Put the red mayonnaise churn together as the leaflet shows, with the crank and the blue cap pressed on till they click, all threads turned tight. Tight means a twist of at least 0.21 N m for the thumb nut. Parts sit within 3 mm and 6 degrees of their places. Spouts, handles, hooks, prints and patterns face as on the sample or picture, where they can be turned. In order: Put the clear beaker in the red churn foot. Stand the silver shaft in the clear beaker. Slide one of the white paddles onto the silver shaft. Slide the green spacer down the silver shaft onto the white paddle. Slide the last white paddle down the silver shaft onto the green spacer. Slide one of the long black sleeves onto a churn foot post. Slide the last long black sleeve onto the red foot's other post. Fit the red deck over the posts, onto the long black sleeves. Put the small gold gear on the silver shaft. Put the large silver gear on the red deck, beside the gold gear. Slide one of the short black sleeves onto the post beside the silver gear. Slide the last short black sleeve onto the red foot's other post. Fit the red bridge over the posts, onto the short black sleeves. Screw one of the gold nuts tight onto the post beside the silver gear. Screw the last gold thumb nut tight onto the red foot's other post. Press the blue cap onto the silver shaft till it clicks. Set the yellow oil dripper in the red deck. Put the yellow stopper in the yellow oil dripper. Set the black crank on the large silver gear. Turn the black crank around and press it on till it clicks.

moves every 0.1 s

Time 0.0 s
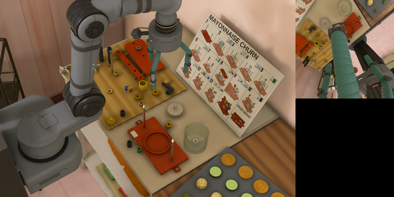C551 R513776497500600500556500417128e461697470

hold
B500505500
B500517500
B500532499
B500546499
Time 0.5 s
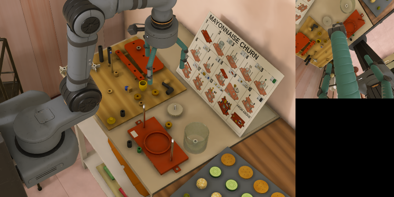C551 R509776504500600500556500417128e458697475

B500554499
B500556499
B500551499
B500541499
B500527500
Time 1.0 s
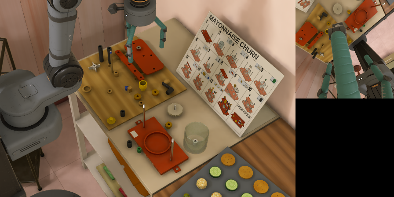C551 R493776527500600499556499417128e442697498

hold
hold
hold
hold
hold
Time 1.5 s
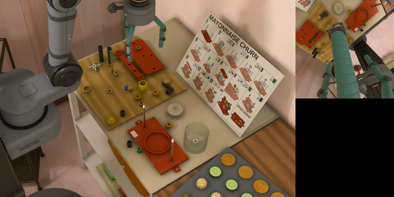C551 R494776527500600500556500417128e441697500

hold
hold
hold
R500502500
R500508501e500508500
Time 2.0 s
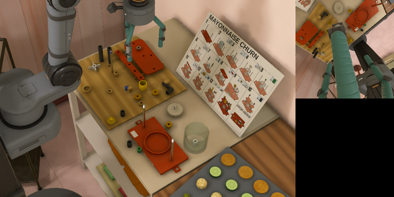C551 R493777527500600500556500417128e441697500

R500515500e500516500
R500522500e500521500
R500526500e500521500
R499525500e500521500
R500521500e500521500
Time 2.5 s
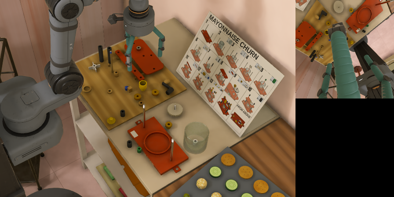C551 R493790527500600500556500417128e441707500

R500520500e500521500
R500521500e500521500
R500521500e500521500
R500518500e500521500
R500512500e499519499
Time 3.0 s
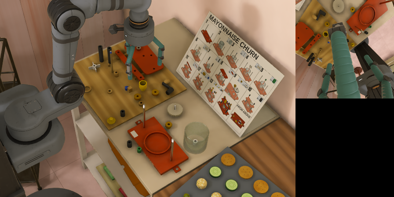C551 R493800527500600500556500417128e441718500

Re500511500
hold
hold
R500501500
hold
R501501499500500500482
